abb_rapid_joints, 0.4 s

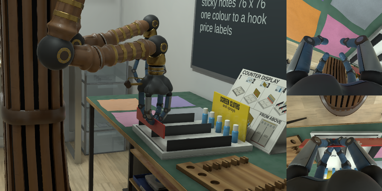R joints -10 -25 -11 120 -5 -96 -23, 324 -115 117, 1 0 -100, 73 69 0, 7, tips 0 -16 177, 13 -2 177, -1 11 178, -11 0 178. L joints 9 -6 4 115 0 -108 152, 470 331 178, 0 0 -100, 97 -26 0, 60, tips 0 40 179, 40 0 179, 0 -40 179, -40 0 179. Torso joints 643. Base. Camera -239 -1459 548, 35 91 -23, 94 -35 4
T_ROB_R: MoveAbsJ [-10.4,-24.7,-11.3,120.4,-5.2,-95.5,-23.4], vmax, fine, tool0;
T_ROB_R: g_MoveTo 7.0;
T_ROB_R: Set_thumb [0.0,-15.8,177.3];
T_ROB_R: Set_index [13.0,-2.3,177.2];
T_ROB_R: Set_middle [-1.1,10.8,178.1];
T_ROB_R: Set_ring [-11.3,0.2,177.7];
T_ROB_L: MoveAbsJ [8.7,-6.2,3.9,114.5,0.4,-108.1,152.5], vmax, fine, tool0;
T_ROB_L: g_MoveTo 60.0;
T_ROB_L: Set_thumb [0.0,39.8,178.8];
T_ROB_L: Set_index [39.5,0.0,178.8];
T_ROB_L: Set_middle [0.0,-39.8,178.8];
T_ROB_L: Set_ring [-39.5,0.0,178.8];
Set_torso [642.6];
Set_base [0.0,0.0,0.0];

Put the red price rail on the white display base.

T_ROB_R: MoveAbsJ [-10.6,-24.1,-12.7,119.7,-5.3,-95.4,-21.9], vmax, fine, tool0;
T_ROB_R: g_MoveTo 0.0;
T_ROB_R: Set_thumb [-2.0,-1.8,169.3];
T_ROB_R: Set_index [-5.0,12.7,165.2];
T_ROB_R: Set_middle [0.0,-20.2,155.1];
T_ROB_R: Set_ring [16.7,-5.7,156.7];
T_ROB_L: g_MoveTo 60.3;
T_ROB_L: Set_index [39.9,0.0,179.0];
T_ROB_L: Set_middle [0.0,-40.1,179.0];
T_ROB_L: Set_ring [-39.9,0.0,179.0];
Set_base [0.0,0.2,0.0];
